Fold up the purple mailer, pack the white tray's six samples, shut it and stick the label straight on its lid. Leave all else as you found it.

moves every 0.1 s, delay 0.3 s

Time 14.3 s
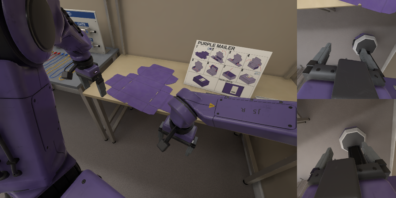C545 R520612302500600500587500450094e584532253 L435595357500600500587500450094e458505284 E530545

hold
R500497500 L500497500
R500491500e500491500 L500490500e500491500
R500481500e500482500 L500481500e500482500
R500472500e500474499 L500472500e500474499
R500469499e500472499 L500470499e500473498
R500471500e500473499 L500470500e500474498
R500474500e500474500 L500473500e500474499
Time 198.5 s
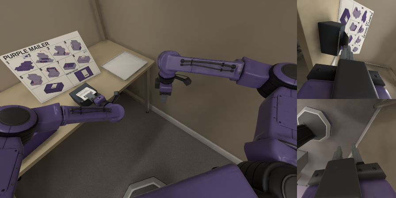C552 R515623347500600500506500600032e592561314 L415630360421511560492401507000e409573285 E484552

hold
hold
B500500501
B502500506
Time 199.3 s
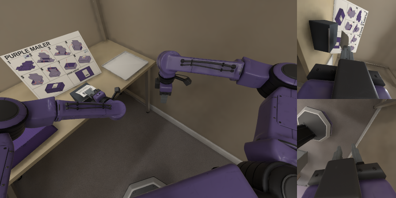C552 R515623347500600500506500600032e592562313 L417622358421511560492401507000e409565285 E484552

R498500500 B519501554
L498500499 B522501562
B524501568
B526501575
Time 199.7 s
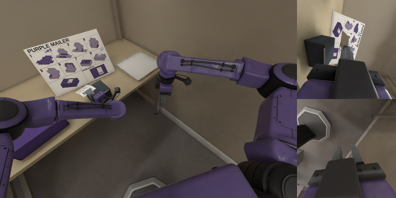C552 R515623347500600500506500600032e594562311 L417622358421511560492401507000e410565286 E484552

B527502578
R499500500 B527502580
L499500499 B527502580
B527502578
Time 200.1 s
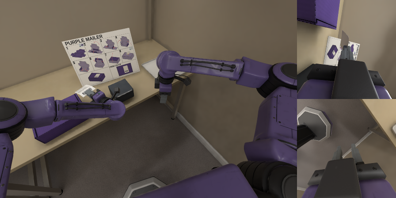C552 R515623347500600500506500600032e594561310 L417622357421511560492401507000e410565285 E484552

B526501577
B525501572
B523501567
B520501561
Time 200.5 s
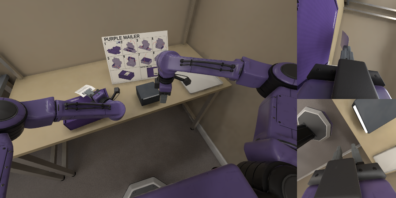C552 R515623347500600500506500600032e594561310 L417622357421511560492401507000e410565285 E484552

L501499500 B516501552
B513501543
B510500533
B507500522
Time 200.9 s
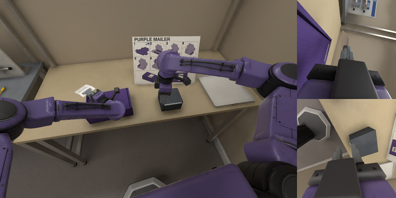C553 R515623347500600500506500600032e594561311 L417623357421511560492401507000e410565284 E484552

R502500499 L502500500
hold
hold
hold
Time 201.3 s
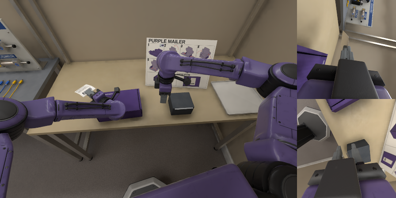C552 R515623347500600500506500600032e592561313 L417622358421511560492401507000e409565284 E484552

L500500500
hold
hold
hold
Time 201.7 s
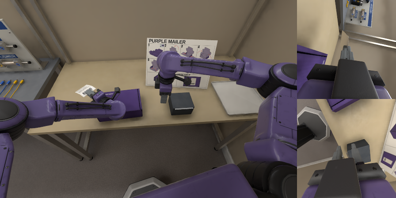C552 R515623347500600500506500600032e592561314 L417622358421511560492401507000e408565285 E484552

hold
L512501497500507500500
L524502494500514500500
L534502491500520500500
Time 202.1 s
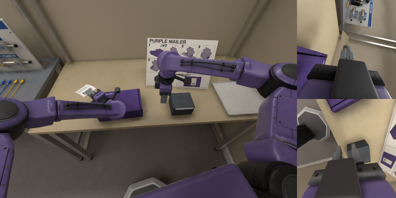C552 R515623347500600500506500600032e592561314 L418622358421511560492401507000e409565284 E484552

L536501491500521500500
L536502491500522500500
L536502491501521500500
L536502490501521500500
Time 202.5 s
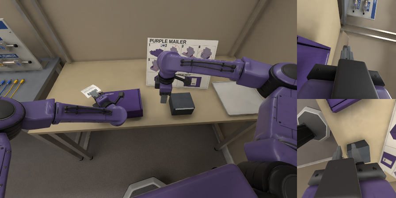C552 R515623347500600500506500600032e592561314 L426623356432511572493401508000e408563284 E484552

R498500502500499500500 L537502490501521500500
R486502515500495501500 L537502490500522500500e494500497
R472503529500491502500 L537502490500521500500e493501497
R461505540500488502500 L536502490500521500500
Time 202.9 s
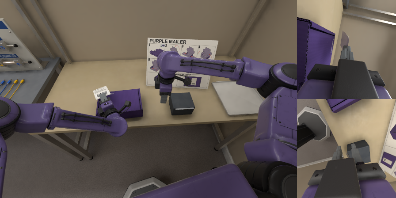C552 R515623347500600500506500600032e592561314 L439624352452510587495401509000e407562283 E484552

R457505543500487502500 L534504491500520500500
R453505537501488502500 L524510493500515500500
R449505527501491502500e447508514 L513515496
R444504513501494502500e448508510 L503518498497502499500
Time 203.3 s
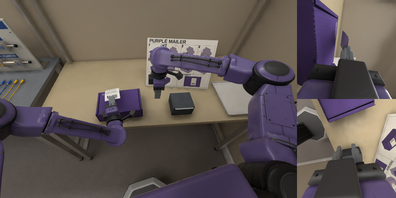C552 R506624357498600499496501600032e583562318 L452624349476510596498401510000e405561282 E484552

R441504502e447508507 L500516499494500499500
R439503496e446505503 L499513498488500498500
R439503493e445504499 L500512497484500498500
R439502493e442504495 L500510497482500497500
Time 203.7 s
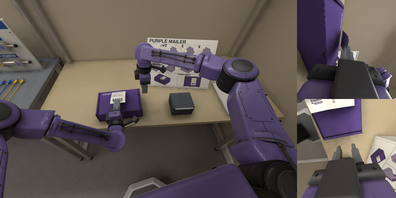C552 R488626365497600498485501599032e564565324 L456629347485512598498401512000e405564283 E484552

R441505493e441506491 L501509498482500497500
R449516494e447513489 L501507499482500497500
R461528495 L501507499483501497500
R477531497
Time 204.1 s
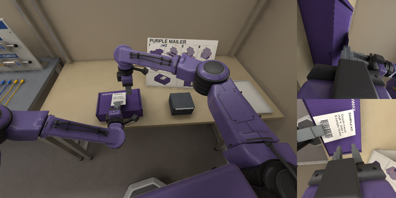C552 R467627363497600499485501599032e545567324 L456633347486530594495405529000e401564281 E484552

R490527500 L500502499494500499500
R497519500
R500513501 L501500500499500500513
R500507500
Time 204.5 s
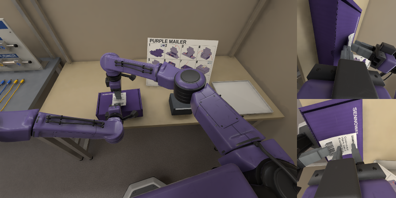C552 R455636361497600499485501599032e529572320 L457635346487546588493411546000e397564278 E484552

hold
hold
R500505500500500500500 L499500500
L500498497
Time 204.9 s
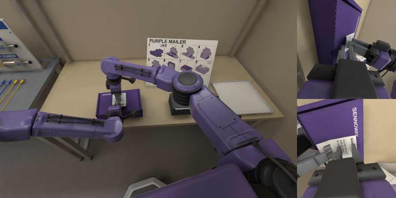C552 R454639362496600500485500599032e527574320 L457635347487547587493412547013e396564278 E484552

L500494493
L501490487
R500503500 L502487483
R500494500 L502490486
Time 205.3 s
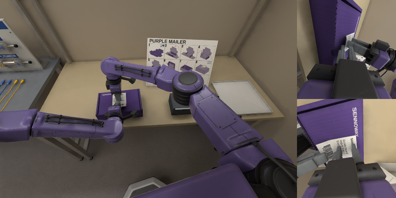C552 R454639362497600500485499599032e528573320 L457635346487547587493412547013e396563278 E484552

R500485497
R502480480e517488507
R505484464
R506501465
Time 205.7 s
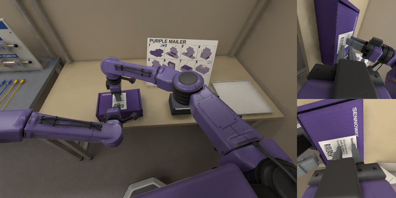C552 R454639362497600500485499599032e528573320 L458631340487547587493412547013e396560277 E484552

R504515480
R502522494
R499518499
R500509500
